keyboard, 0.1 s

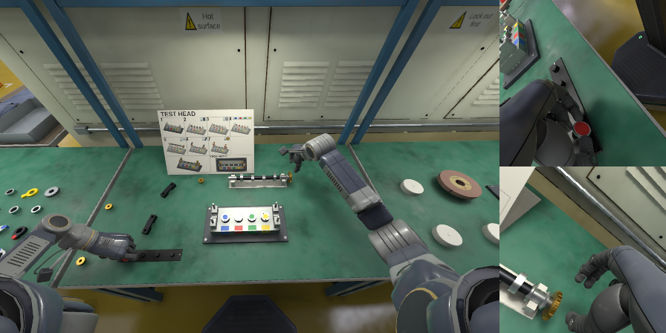R 190 585 517, 0 100 0, -4 0 100, 40, tips 15 19 124, 24 74 126, 6 74 125, -10 40 66, -21 39 60. L -430 701 180, 0 100 0, -100 0 4, 11, tips 17 -28 106, 18 -63 108, 6 -43 73, -10 -40 65, -21 -39 58. Base. Camera 709, 0 75 66, 100 0 0

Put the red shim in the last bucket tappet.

L> a1 r2 w1 x5 middle 0 0 -1 ring 0 0 -1
